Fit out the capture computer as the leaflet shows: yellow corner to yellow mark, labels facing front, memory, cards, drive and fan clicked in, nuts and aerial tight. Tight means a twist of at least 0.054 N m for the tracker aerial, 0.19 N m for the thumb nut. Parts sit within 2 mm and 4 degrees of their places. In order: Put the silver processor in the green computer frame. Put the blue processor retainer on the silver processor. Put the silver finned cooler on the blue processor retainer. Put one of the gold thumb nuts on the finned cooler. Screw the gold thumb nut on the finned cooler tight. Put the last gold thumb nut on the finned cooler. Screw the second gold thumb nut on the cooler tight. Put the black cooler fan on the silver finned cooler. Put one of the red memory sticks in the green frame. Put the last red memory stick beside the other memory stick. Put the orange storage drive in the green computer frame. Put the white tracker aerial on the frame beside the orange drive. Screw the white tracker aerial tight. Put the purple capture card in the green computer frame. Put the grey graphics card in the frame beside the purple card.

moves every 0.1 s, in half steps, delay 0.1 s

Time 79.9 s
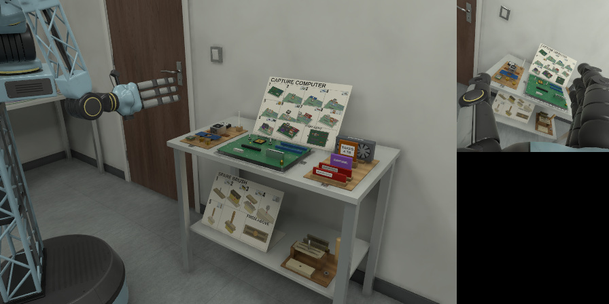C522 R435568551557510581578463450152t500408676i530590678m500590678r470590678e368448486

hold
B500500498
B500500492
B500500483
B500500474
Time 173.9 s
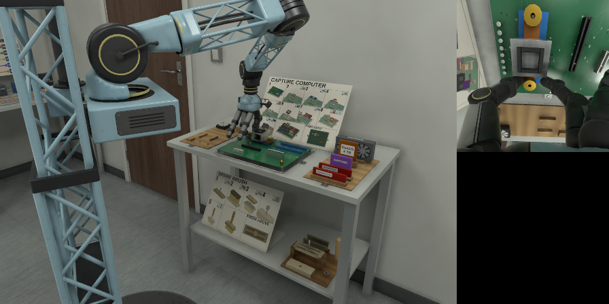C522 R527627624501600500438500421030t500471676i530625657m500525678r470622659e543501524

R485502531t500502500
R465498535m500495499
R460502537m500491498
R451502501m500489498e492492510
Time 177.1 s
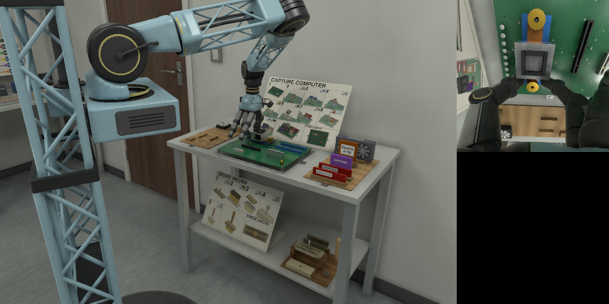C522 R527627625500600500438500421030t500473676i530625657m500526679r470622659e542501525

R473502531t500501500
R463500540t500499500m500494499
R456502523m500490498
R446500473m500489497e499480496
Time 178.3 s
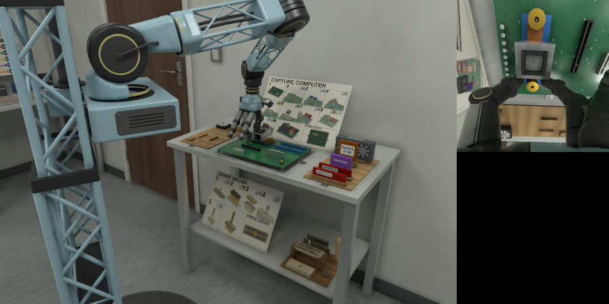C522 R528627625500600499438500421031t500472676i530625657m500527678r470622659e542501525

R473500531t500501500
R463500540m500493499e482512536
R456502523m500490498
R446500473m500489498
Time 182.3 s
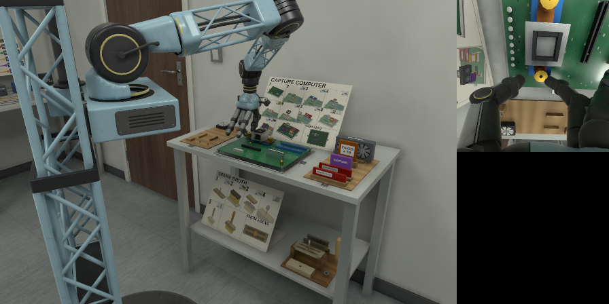C522 R521627631500600499438500422031t500473676i530625657m500527678r470622659e539502531

R460498444m500495499e511474472
R496496454m500501500e514482471
R528500478
R544502481
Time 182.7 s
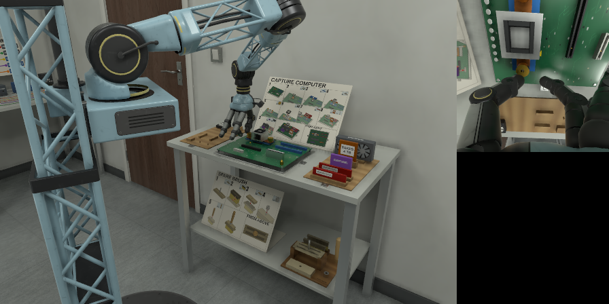C522 R516627624501600501438501421028t500472676i530625657m500523678r470622659e541498527

R555502487
R561504508
R539504530t500507498
R503500535t500503499e490516524
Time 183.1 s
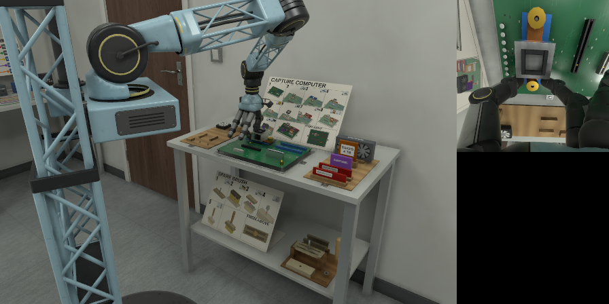C522 R528627625500600500438500421031t500472676i530625657m500527678r470622659e542501525

R472500533t500501500m500498500e487512527
R461500542m500493499e481514538
R464500532t500499500m500490498
R472500495m500488498
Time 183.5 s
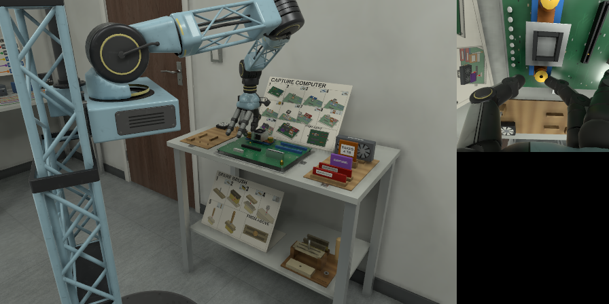C522 R522627632500600499438500421031t500473676i530625657m500528678r470622659e539503531

R482498471m500495499
R491498476m500501500
R496500494
R500502500
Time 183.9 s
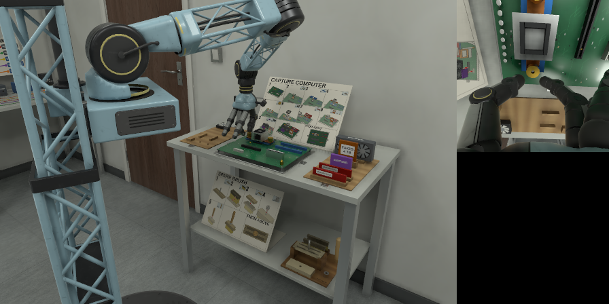C522 R519627628501600500438500422028t500473676i530625657m500524678r470622659e540500529

hold
R503498497
hold
R508500494500482500500e511518487
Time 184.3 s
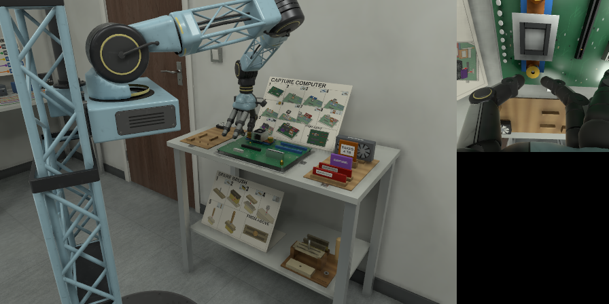C522 R519627628501600500438500422029t500473676i530625657m500525678r470622659e540500529

R517502487500452500500e519528475
R526504479500436500500t500502500m500499500r500502498e521524469
R517500487500454500500t500505500m500496500
R506500496500480500500
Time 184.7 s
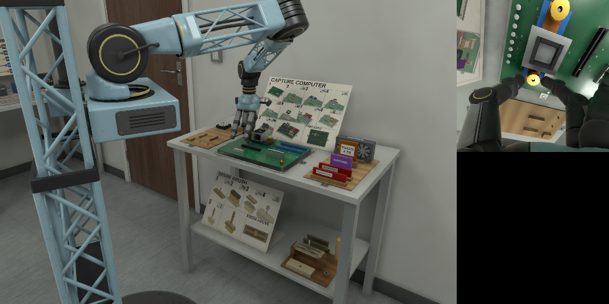C522 R523627625501600500467500406027t500474676i530625657m500524678r470622660e543504524

Rt500505500m500496500
Rt500505500m500496500
Rt500500501m500500501
Rt500511496i500498502m500483494r500501499
Rt500521490i500494505m500468484r500498502
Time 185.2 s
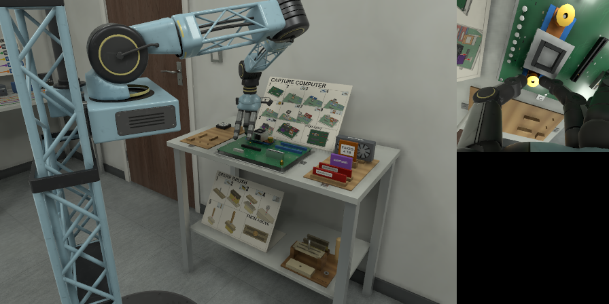C522 R523627625501600500469500405020t500477676i530624657m500521678r470621660e543504524

R501500498500506500500t500528486i500491508m500459477r500494505
R498500499500530500500i500491507r500492506
R498498499500554500500t500528487i500492506m500459478r500491506e496490505
R498498499500568500500i500492506r500493505
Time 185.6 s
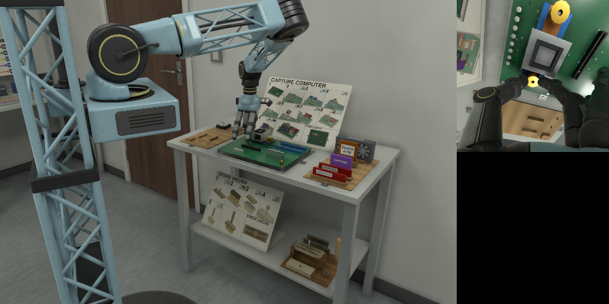C522 R523628625501600500452500412016t500479675i530615665m500519677r470613667e543503525

R498498499500570500500i500492505r500492505e496490505
R498498499500572500500i500492505r500492505
R498498499500566500500
R498498499500542500500i500494503r500494503
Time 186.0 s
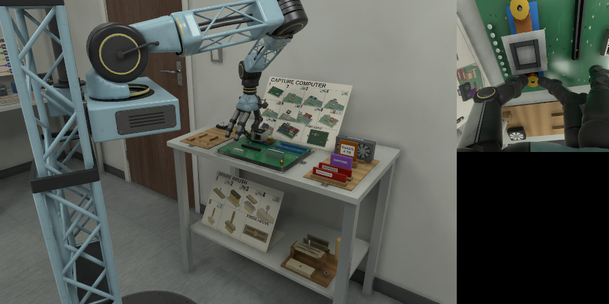C522 R523628625501600500417500445016t500479675i530606671m500519677r470604672e542501526

Ri500494503r500496502
Ri500494503r500496502
Ri500494503r500496502
Rt500526488m500461479
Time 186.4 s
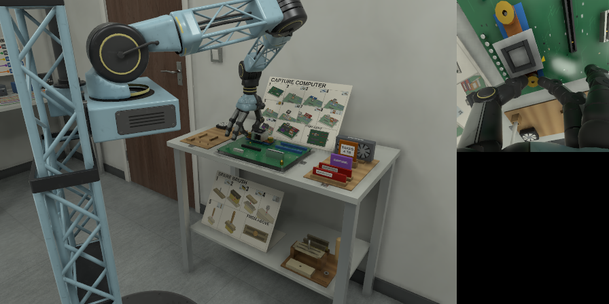C522 R523628625501600499413500451016t500479675i530599674m500519677r470600674e541500526

Rt500513495i500499500m500480492r500499500
Rt500499500i500503498m500499500r500502499
Ri500504498m500501500
hold
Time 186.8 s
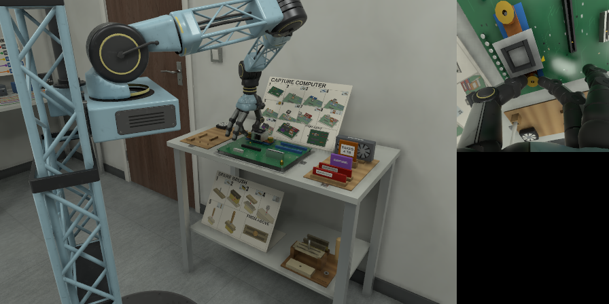C522 R523627625501600499413500450020t500477676i530599674m500520678r470600674e541500526

R500500500t500500499m500501500
Rm500501500
R501500498t500498500m500503500
Rt500498500
Rt500498500
hold
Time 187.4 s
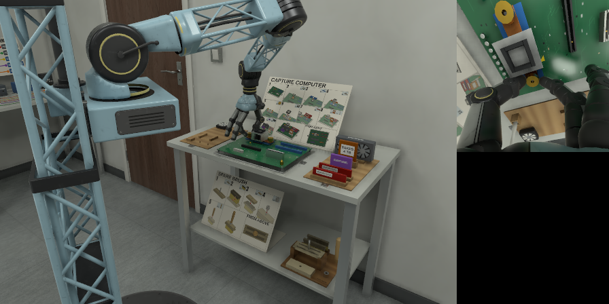C522 R523627625501600499413500451025t500475675i530601673m500523678r470600674e541500526

Ri500509495r500509495
Rt500499500i500515490m500501500r500516490
R500500500500478500500i500516489r500516489e504508493
R500500500500446500500i500515489r500514490
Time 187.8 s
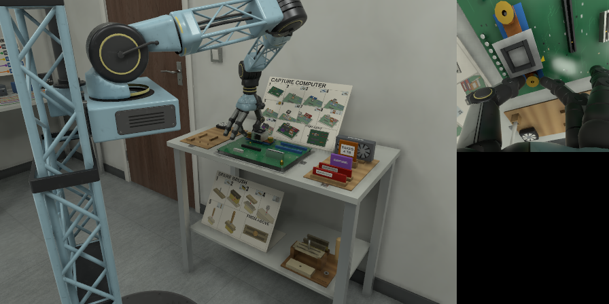C522 R523627625501600499413500450027t500474675i530611668m500524678r470610668e541500526

R500500500500422500500r500511492e507518492
R500500500500414500500i500507495m500501500r500508494
R501500498500414500500i500504497m500499500r500504496e507516492
R503498499500440500500t500504500m500496500r500502498
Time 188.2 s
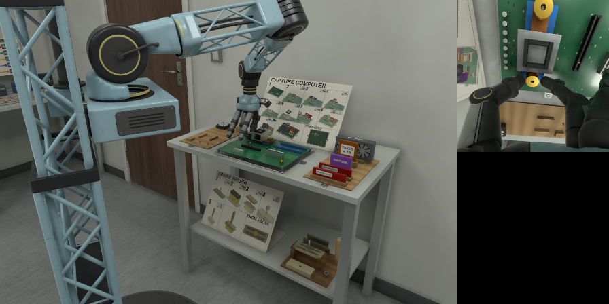C522 R523627625501600499458500409028t500473675i530624658m500525678r470623658e543504525

R501500498500474500500
Rm500496500
R497500501500500500500t500499500m500496500
Rm500496500
